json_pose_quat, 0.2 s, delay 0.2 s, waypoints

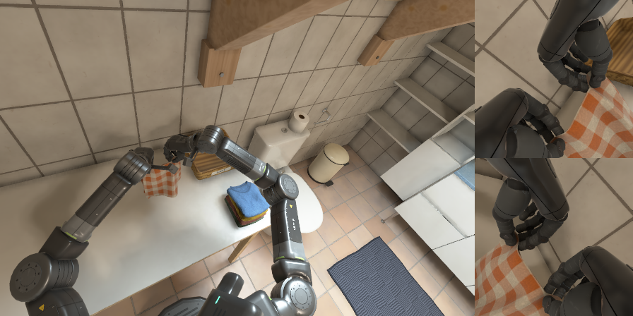R 619 -114 259, 8 6 -99, 80 59 10, 0, tips 17 42 122, 21 57 125, 4 58 124, -12 53 122, -27 54 109. L 608 -19 259, 10 -3 -99, -91 40 -10, 0, tips 16 -41 122, 21 -56 125, 4 -56 124, -12 -54 122, -28 -55 109. Base. Camera 109 90 994, 45 -46 -76, -48 -85 23
{"right": {"position": [0.619, -0.114, 0.259], "rotation": [0.024, 0.449, 0.892, 0.045], "gripper": 0.000, "thumb": [0.017, 0.042, 0.122], "index": [0.021, 0.057, 0.125], "middle": [0.004, 0.058, 0.124], "ring": [-0.012, 0.053, 0.122], "little": [-0.027, 0.054, 0.109]}, "left": {"position": [0.608, -0.019, 0.259], "rotation": [0.031, -0.546, 0.836, -0.040], "gripper": 0.000, "thumb": [0.016, -0.041, 0.122], "index": [0.021, -0.056, 0.125], "middle": [0.004, -0.056, 0.124], "ring": [-0.012, -0.054, 0.122], "little": [-0.028, -0.055, 0.109]}, "base": [0.000, 0.000, 0.000]}

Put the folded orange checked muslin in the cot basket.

{"right": {"position": [0.618, -0.127, 0.276], "rotation": [0.022, 0.438, 0.898, 0.043], "thumb": [0.017, 0.048, 0.120], "index": [0.020, 0.052, 0.124], "middle": [0.004, 0.056, 0.124]}, "left": {"position": [0.605, -0.031, 0.275], "rotation": [0.027, -0.557, 0.829, -0.041], "thumb": [0.016, -0.047, 0.121], "index": [0.021, -0.051, 0.123], "middle": [0.004, -0.055, 0.124]}}
